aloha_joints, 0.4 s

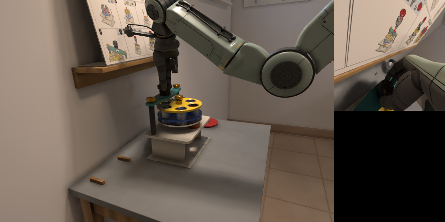R joints 18 33 93 -35 -106 50, 632 -295 244, -1 0 -100, 9 -100 0, 42, tips 19 26 149, 31 86 150, 8 86 150, -14 52 67. Torso joints 654. Camera 500 439 397, 17 -93 -32, -99 -15 -6
[0.320, 0.570, 1.619, -0.616, -1.847, 0.881, 0.36, 0.019, 0.026, 0.149, 0.031, 0.086, 0.150, 0.008, 0.086, 0.150, -0.014, 0.052, 0.067, 0.654]

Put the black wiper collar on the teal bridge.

[0.319, 0.544, 1.595, -0.608, -1.807, 0.911, 0.23, 0.020, 0.044, 0.145, 0.030, 0.076, 0.148, 0.008, 0.078, 0.148, -0.014, 0.052, 0.067, 0.654]
